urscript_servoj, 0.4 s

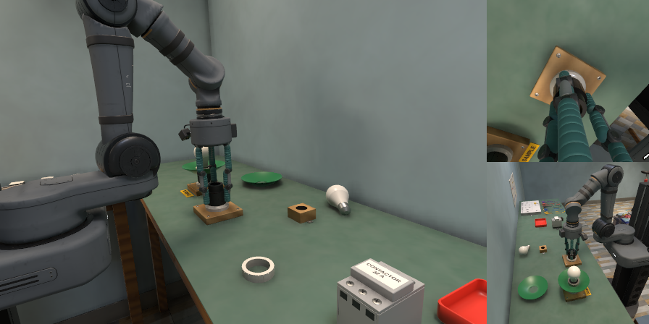R joints -7 -3 -7 138 -15 57 11, 414 53 51, 0 0 -100, -28 -96 0, 45. Torso joints 606. Camera 173 -582 281, 45 87 -21, 88 -47 -6
servoj([-0.1148, -0.0579, -0.1144, 2.4004, -0.2642, 0.9967, 0.1926])
rq_move(165)
set_torso([0.606])

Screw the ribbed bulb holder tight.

servoj([-0.2572, 0.1940, -0.1065, 2.3974, -0.2633, 0.9917, 0.9276])
rq_move(176)
